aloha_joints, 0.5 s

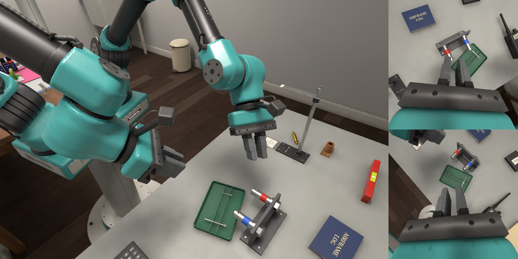R joints -2 21 113 40 15 101, 594 -215 216, 55 45 -70, 63 -78 0, 14. L joints -24 49 86 7 18 -38, 727 -74 167, 39 -51 -76, -79 -61 1, 14. Camera 788 -456 563, -38 66 -65, 89 45 -7
[-0.427, 0.861, 1.506, 0.126, 0.310, -0.666, 0.15, -0.035, 0.366, 1.974, 0.697, 0.259, 1.758, 0.15]

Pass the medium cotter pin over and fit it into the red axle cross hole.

done
